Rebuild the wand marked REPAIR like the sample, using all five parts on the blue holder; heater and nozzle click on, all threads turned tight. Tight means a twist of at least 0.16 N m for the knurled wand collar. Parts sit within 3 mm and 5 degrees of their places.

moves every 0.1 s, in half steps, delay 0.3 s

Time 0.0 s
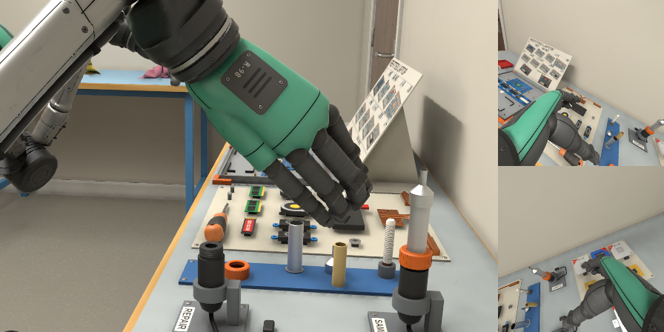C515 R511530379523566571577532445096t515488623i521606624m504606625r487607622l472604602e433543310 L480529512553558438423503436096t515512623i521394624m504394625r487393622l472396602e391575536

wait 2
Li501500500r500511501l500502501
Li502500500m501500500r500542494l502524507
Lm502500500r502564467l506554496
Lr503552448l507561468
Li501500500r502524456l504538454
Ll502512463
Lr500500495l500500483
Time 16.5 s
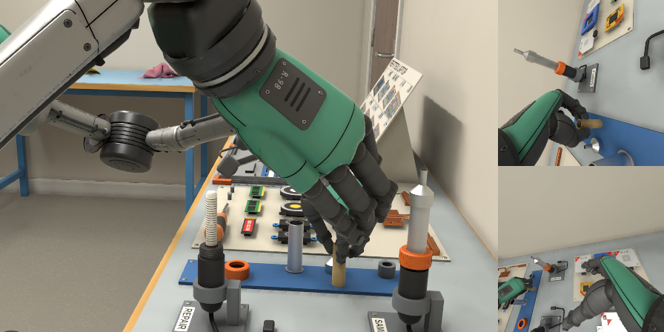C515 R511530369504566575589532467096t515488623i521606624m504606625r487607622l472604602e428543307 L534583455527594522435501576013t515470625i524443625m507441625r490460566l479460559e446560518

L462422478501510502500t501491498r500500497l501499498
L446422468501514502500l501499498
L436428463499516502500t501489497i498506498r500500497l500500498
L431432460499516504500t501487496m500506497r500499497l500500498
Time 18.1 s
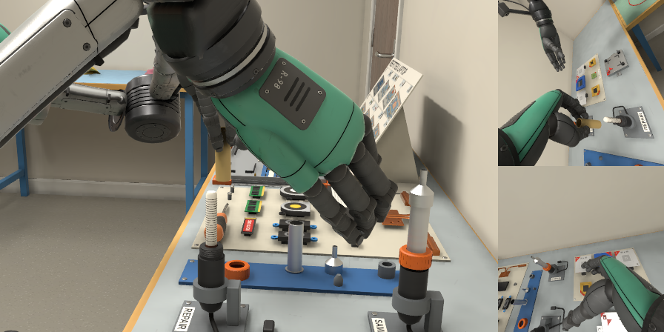C515 R511530369504566575589532467096t515488623i521606624m504606625r487607622l472604602e428543307 L489537427528596511464500593011t515468624i524443625m506442625r490458556l478459551e458544508

hold
L501500502496500501500
L501504502495500504500
L501510502
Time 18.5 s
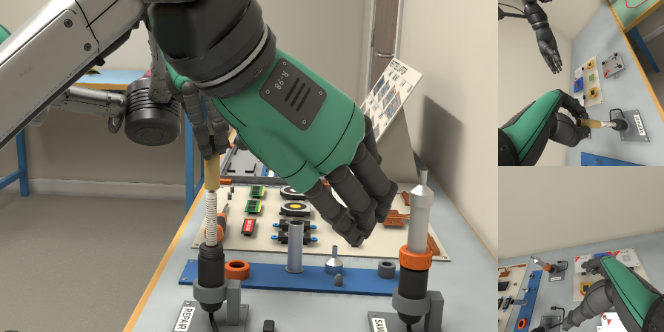C515 R511530369504566575589532467096t515488623i521606624m504606625r487607622l472604602e428542307 L488538427527596511464500593011t515468624i524443625m506442625r490458556l478459551e458545508

L498518501
L498528501
L500536500
L500544500
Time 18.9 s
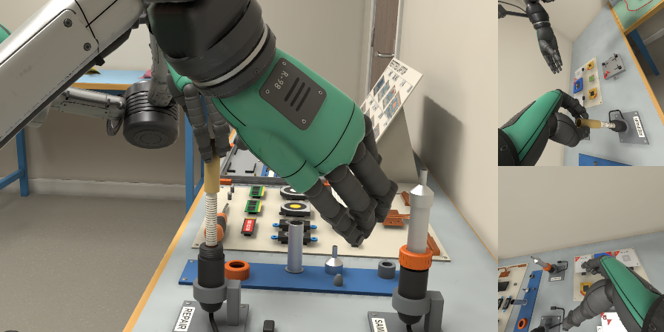C515 R511530369504566575589532467096t515488623i521606624m504606625r487607622l472604602e428542307 L488540427526596509464501593011t515468624i524443625m506442625r490458556l478459551e457547509

L498550501
L498552499
L498546499
L498530501
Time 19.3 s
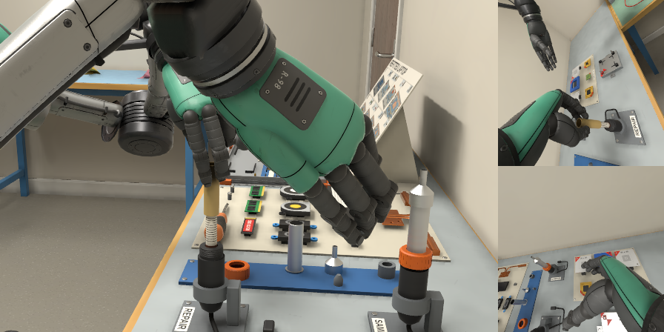C515 R511530369504566575589532467096t515488623i521606624m504606625r487607622l472604602e428542307 L488549427526596509464501593011t515468624i524443625m506442625r490458556l478459551e454552511

L500518500
L500508500
hold
hold
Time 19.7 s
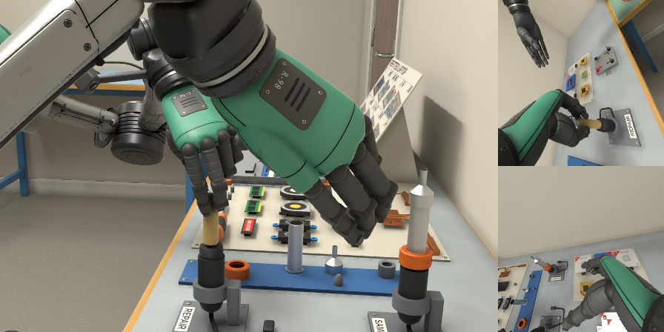C515 R511530369504566575589532467096t515488623i521606624m504606625r487607622l472604602e428542307 L488556427526596509464501593011t515468624i524443625m506442625r490458556l478459551e452556513

Lt500490497i499505498m500505497
L500498500t500497499i500502499m500502499
Lt500501500i500499500m500499500
Lt500501500i500498500m500499500
Lt500501500i500498500m500498500
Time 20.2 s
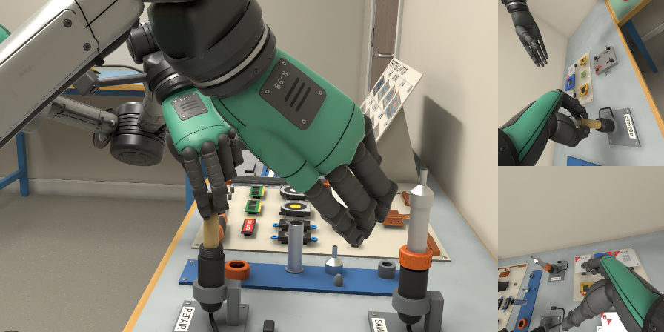C515 R511530369504566575589532467096t515488623i521606624m504606625r487607622l472604602e428542307 L488557427526596509464501593011t515469624i524443625m506441625r490458556l478459551e452556513

Lt500502500i500497500m500498500
Lt500504500i500496500m500496500
Li500495500m500496500r500500501l500500501
Lt501500500i500495500r500500503l500500503
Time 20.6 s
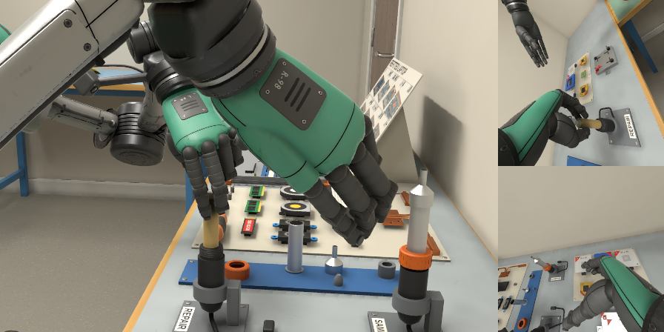C515 R511530369504566575589532467096t515488623i521606624m504606625r487607622l472604602e428542307 L488557427526596509464501593016t515471624i524441625m506439625r490458556l478459551e452556513

L498494501t500499500i499496500m500497500r500501503l500501503
L501472502t500505500i499492500m500493500r500502507l501502505
L504450505499498498500t500508500i500491500m500491500l500501503
L517438522499494498500r500500504l500500503
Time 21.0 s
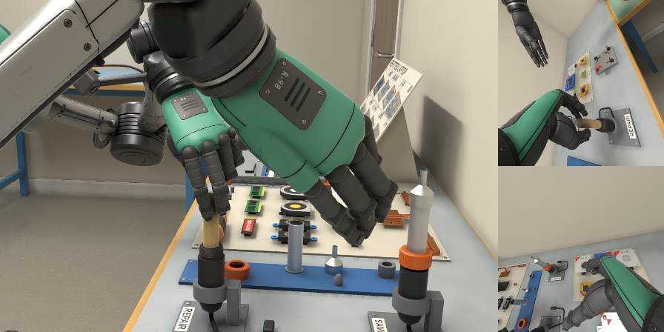C515 R511530369504566575589532467096t515488623i521606624m504606625r487607622l472604602e428542307 L488556427526596509464501593023t515473624i524435625m506435625r490458559l478459553e452555513

L534444544502488499500r500500502l500500502
L548484561502482499500i500499500r500500502
L553530570501478498500
L553556572503478497500l501500501
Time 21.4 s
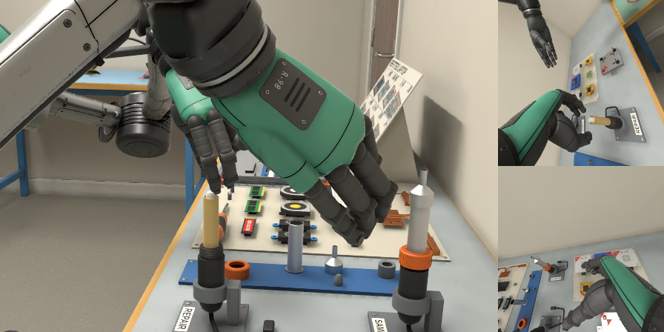C515 R511530369504566575589532467096t515488623i521606624m504606625r487607622l472604602e428542307 L492545431526596510460501592039t515480624i524426625m506426625r490459564l478460557e454550513

L553560572503478497500
L553562570503480497500
L553564570503480497500l500501501
L552564568503480497500
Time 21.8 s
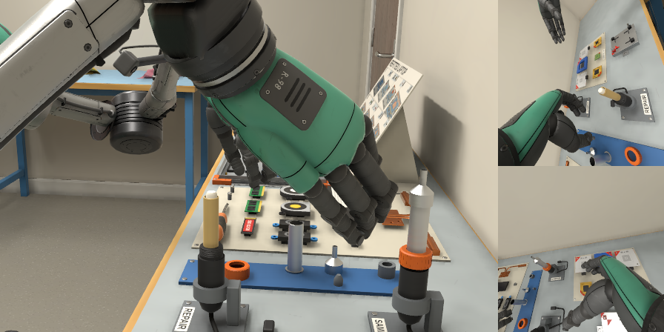C515 R511530369504566575589532467096t515488623i521606624m504606625r487607622l472604602e428543307 L504556448525595516445500583040t515481624i524426625m506426625r490460566l479460559e447553522

L551560566501480498500
L544550556501482498500
L532536543501486498500
L517520522
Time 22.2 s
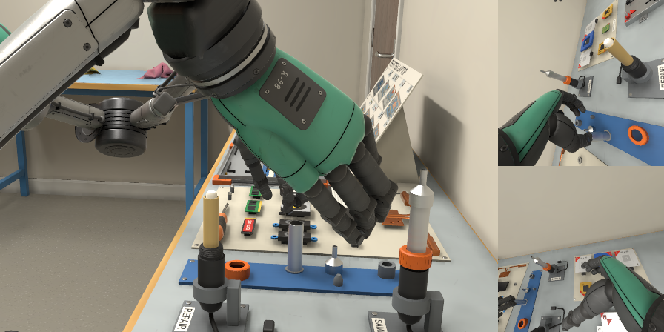C515 R511530369504566575589532467096t515488623i521606624m504606625r487607622l472604602e428542307 L514567461524595521435500576040t515481624i524426625m506426625r490460566l479461560e439557528

hold
hold
hold
hold
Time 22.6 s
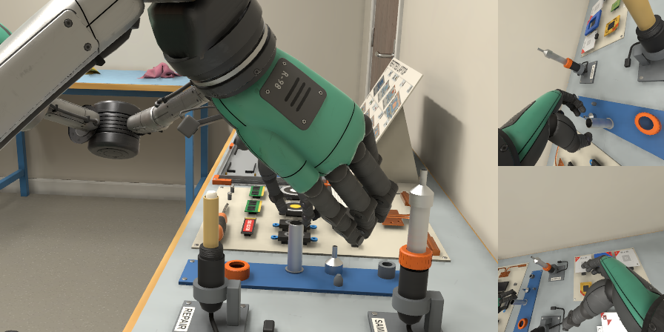C515 R511530369504566575589532467096t515488623i521606624m504606625r487607622l472604602e428542307 L518572467524594523430500571040t515481624i524426625m506426625r490460566l479461560e437558530

L498516501t500497500i500503500m500503500
L498530499502500499500t500495500i500505500m500505500
L498536499t500495500m500505500
L500528500t500495500i500505500m500505500
L500518500t500496500i500505500m500505500
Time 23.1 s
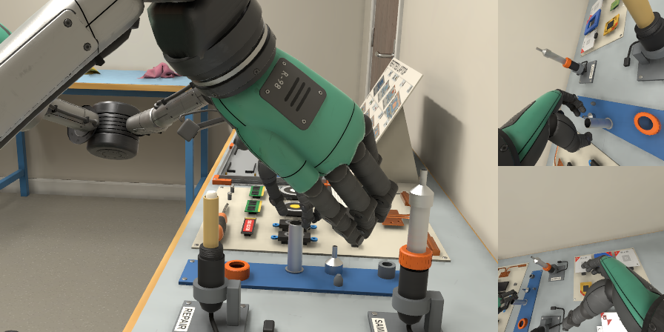C515 R511530369504566575589532467096t515488623i521606624m504606625r487607622l472604602e428542307 L518576467524594524430500571035t515479624i524428625m506428625r490460566l479461560e436559530

Lt500496500i500505500m500505500
Lt500495500i500505500m500505500
Lt500495500i500505500m500505500
Lt500495500i500505500m500505500
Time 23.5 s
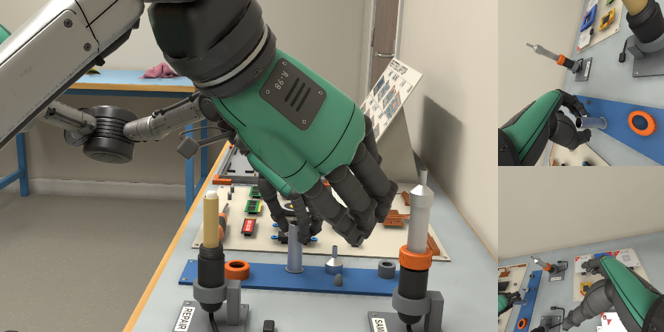C515 R511530369504566575589532467096t515488623i521606624m504606625r487607622l472604602e428542307 L518580467524594524430500571024t515473625i524435625m506435625r490460566l479461560e435560530

Lt500501500i500505500m500500499
Lt500498499i500501499m500502499
Lt500491498i499502499m500504499r500500499l500500499
L500496500t501486496i499503498m500506498r500500497l501500497
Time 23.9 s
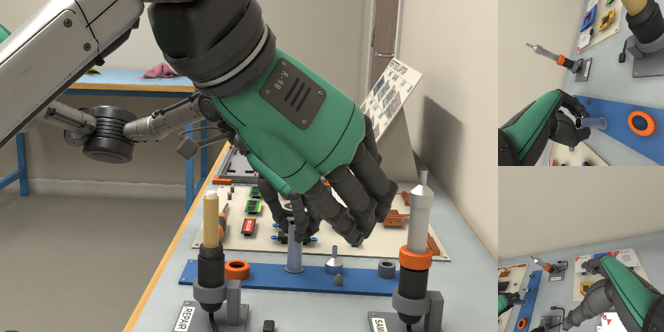C515 R511530369504566575589532467096t515488623i521606624m504606625r487607622l472604602e428542307 L518580467524594524430500571017t515471625i524440626m506438626r490460566l479461560e435560530

L500470500t501489497i499503499m500505498
L497442497t501489497i499505499m499506498r500500497l501499497
L483420478498508501500r500500497l501500497
L466414458499516502500l500500498
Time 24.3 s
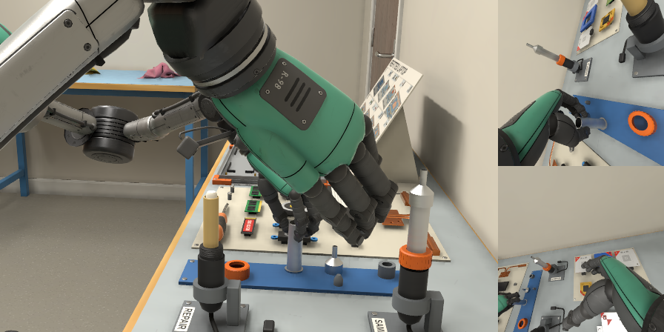C515 R511530369504566575589532467096t515488623i521606624m504606625r487607622l472604602e428543307 L518576467524594524430500571016t515469624i524439625m507438626r490460563l479461557e436559530

L455414443499520502500m500507497r500500497l500500498
L449416436499522504500t501489497i499505498r499500497l500500498e540470475
L449418434497522505500t501487497i499506498l500499498
L449420434497522505500t501486496m500507497r500499498l500499498
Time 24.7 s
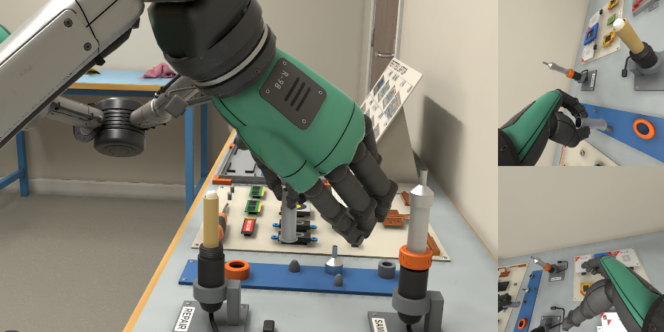C515 R511530369504566575589532467096t515488623i521606624m504606625r487607622l472604602e428542307 L512561459525595521437500578015t515469624i524440626m506438626r491460560l479461554e442555527

L449420434497522505500t501485496i499506498r500499498
L449420434497522503500l500499499
L447426430497522503500r500499499
L447440430497520505500
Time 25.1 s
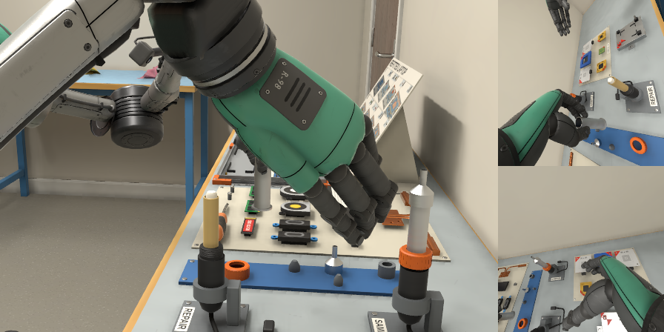C515 R511530369504566575589532467096t515488623i521606624m504606625r487607622l472604602e428543307 L502544445525596515450499587015t515469624i524440625m506438626r490459558l479460552e451548519

L452474437499514504500
L462506451499508502500m500508497r499499499l500499499
L477514473
hold
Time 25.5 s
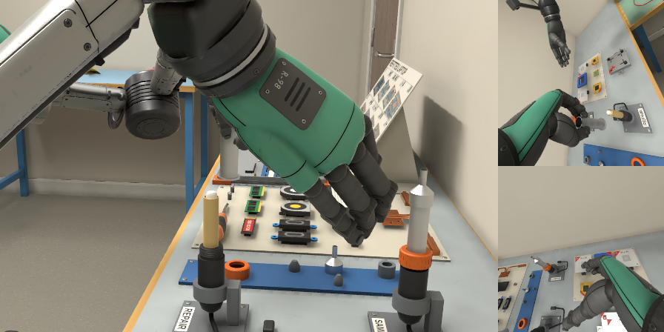C515 R511530369504566575589532467096t515488623i521606624m504606625r487607622l472604602e428542307 L491532430524596510463500593015t515469624i524440625m506438626r490458557l478459551e459541508

hold
hold
L498506501499500496500
L498510501500500492500
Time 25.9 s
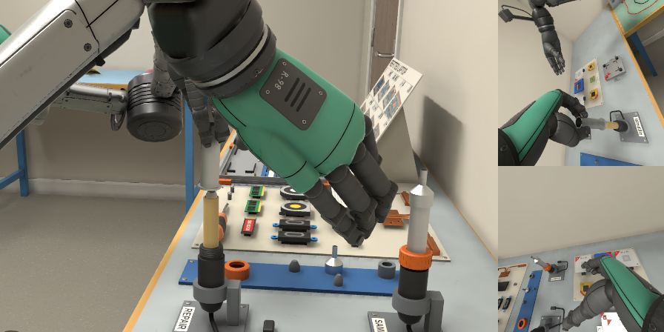C515 R511530369504566575589532467096t515488623i521606624m504606625r487607622l472604602e428543307 L488534427524597509464500593015t515469625i524440625m507438626r490458556l478458551e459542507

L498512501
L498512501
L500514500
L500514500
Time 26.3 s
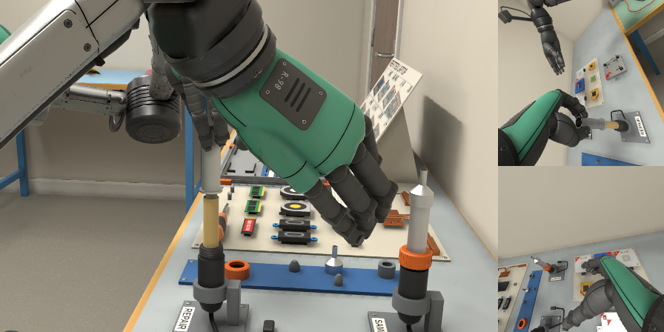C515 R511530369504566575589532467096t515488623i521606624m504606625r487607622l472604602e428543307 L488536427528596509464501593015t515469625i524440625m507438626r490458556l478458551e458544508

hold
L498504501
hold
L500500500
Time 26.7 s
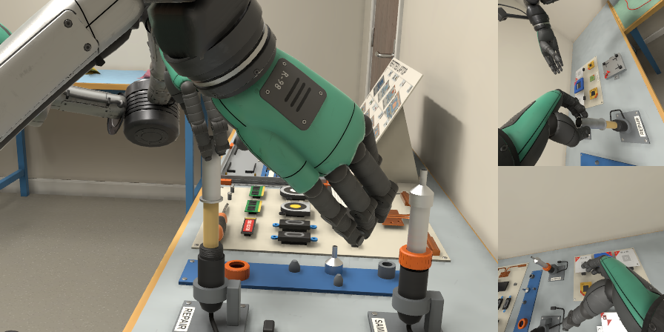C515 R511530369504566575589532467096t515488623i521606624m504606625r487607622l472604602e428543307 L488538427527596509464501593015t515469625i524440625m507438626r490458556l478458551e458545509

L500500500
L500514500499500498500
L500530500
L498544501
L498550501
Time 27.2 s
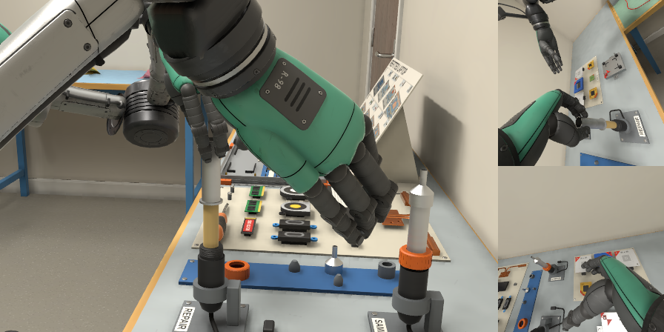C515 R511530369504566575589532467096t515488623i521606624m504606625r487607622l472604602e428542307 L488539427528596509464501593015t515469625i524440625m507438626r490458556l478458551e457546509

L498548501
L500538500
L500524500
L500512500
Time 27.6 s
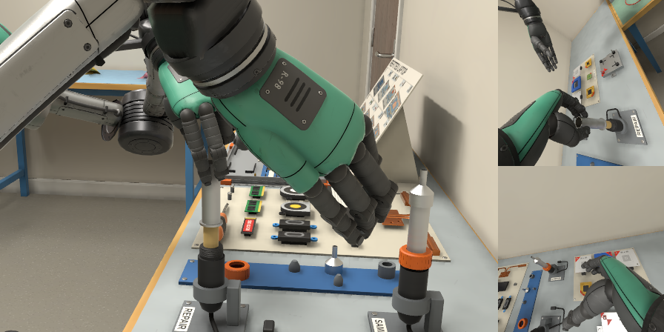C515 R511530369504566575589532467096t515488623i521606624m504606625r487607622l472604602e428543307 L488549427528596509464502593015t515469625i524440625m507438626r490458556l478458551e454552512

hold
hold
Lt500489497i499505499m499506498r500499500
Lt500496499i500502499m500502499
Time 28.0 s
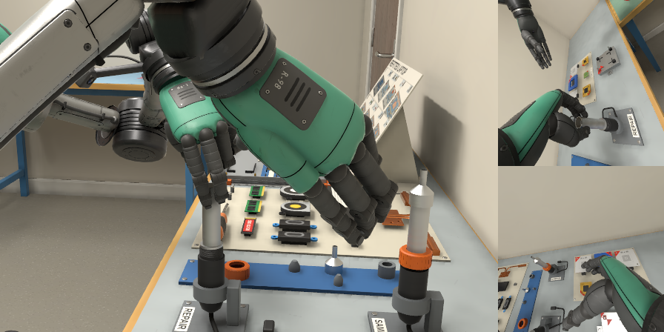C515 R511530369504566575589532467096t515488623i521606624m504606625r487607622l472604602e428542307 L488553427528595509464502593015t515469624i524440625m507438626r490458556l478458551e452554513

Lt500501500i500499500m500499500r500501500
Lt500501500r500501500
Lt500502500i500498500m500498500
Lt500502500i500497500m500498500
Lt500504500i500496500m500496500
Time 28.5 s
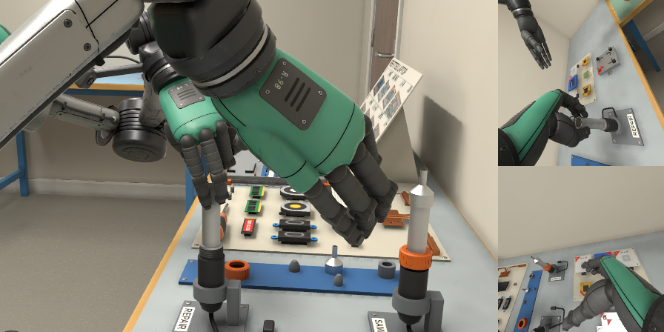C515 R511530369504566575589532467096t515488623i521606624m504606625r487607622l472604602e428543307 L488553427528595509464502593018t515471625i524439625m507437626r490458556l478458551e453554513

Lt500502500i500496500r500500501l500501501
Lr500502503l501503503
L500494500500498500500i500498500r500501506l500501504
L500474500500482500500t500506500i499493500m500494499r500501504l501501503
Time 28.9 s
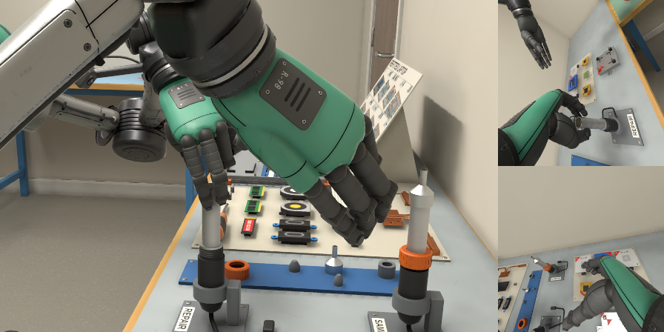C515 R511530369504566575589532467096t515488623i521606624m504606625r487607622l472604602e428543307 L488553427528595509464502593025t515474625i524435625m507433626r490458556l478458551e453554513

L501454502500462500500t500512500i499488500m500488499r500500503l501500505
L502444506498444501500t500513500i500487500m500487500r500500502e531452472
L507450515497432503500i500491500r500500502l500500504e527430485
L511482530491426505500r500500502e512428517
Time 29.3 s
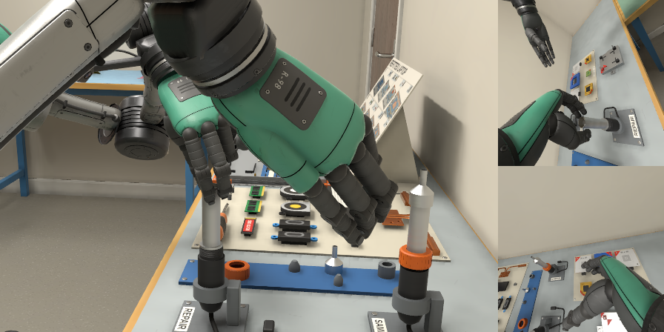C515 R511530369504566575589532467096t515488623i521606624m504606625r487607622l472604602e428543307 L488547427526596514448502585042t515481625i524425625m507425625r490460562l479461556e455551511

L514518546487428506500r500500502e492446542
L515556556484438509500r500500502e476492551
L516574560483446507500r500500502
L516586558483452507500
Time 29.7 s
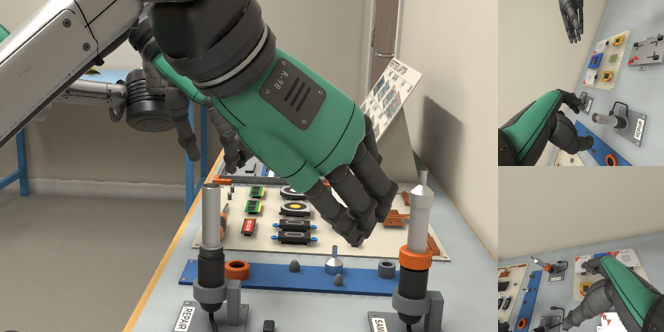C515 R511530369504566575589532467096t515488623i521606624m504606625r487607622l472604602e428543307 L490545433515597518415504553054t515487625i524419625m507419626r490460564l478460559e458538513

L516586558483454507500
L514588559485458507500
L514588559487460506500
L513586557489468504500
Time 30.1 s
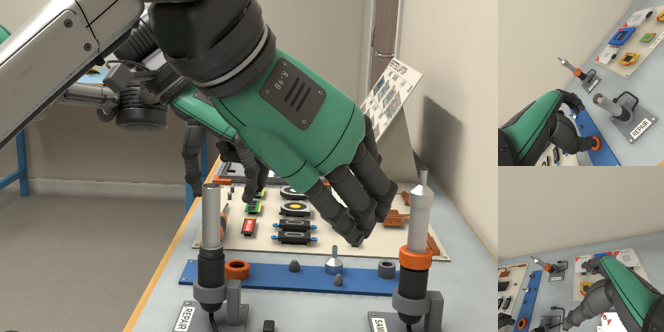C515 R511530369504566575589532467096t515488623i521606624m504606625r487607622l472604602e428543307 L493561445505599509402503518054t515488625i524419625m507419626r490460566l478460559e449545523

L513582555490478503500
L510570545496488501500
L509552535
L505528517
